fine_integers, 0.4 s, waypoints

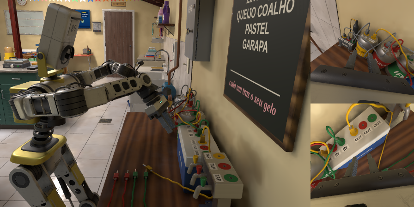R 593 -149 199, 57 -7 -82, -28 -95 -11, 30. L 474 328 254, 77 42 -48, 49 -87 1, 32. Base. Camera 619 -1019 553, -10 95 -28, 99 11 2
59283,-14901,19885,-29353,4698,-9467,2965,47419,32831,25362,-24222,-6409,-14459,3165,0,0,0

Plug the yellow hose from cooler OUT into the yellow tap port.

48097,-16603,16961,-28886,7514,-2461,2965,47416,32812,25365,-24220,-6407,-14457,3165,-1,-6,2
